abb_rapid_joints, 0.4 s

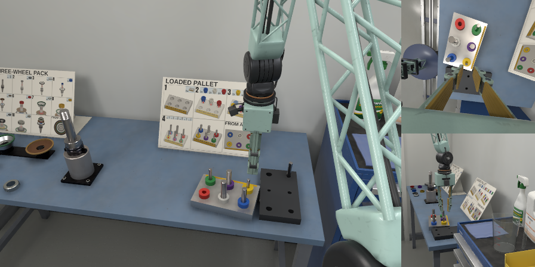R joints 74 40 125 -1 15 -73, 199 -594 148, 0 0 -100, 0 -100 0, 33. Torso joints 232. Base. Camera 216 220 816, 16 -81 -56, -98 -17 -2
MoveAbsJ [74.0,40.1,125.0,-0.8,14.8,-73.4], vmax, fine, tool0;
g_MoveTo 33.5;
Set_torso [232.5];
Set_base [0.0,0.0,0.0];

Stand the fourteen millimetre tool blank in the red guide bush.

MoveAbsJ [81.8,41.0,119.8,-0.5,19.5,-81.4], vmax, fine, tool0;
Set_base [-0.2,0.1,0.0];
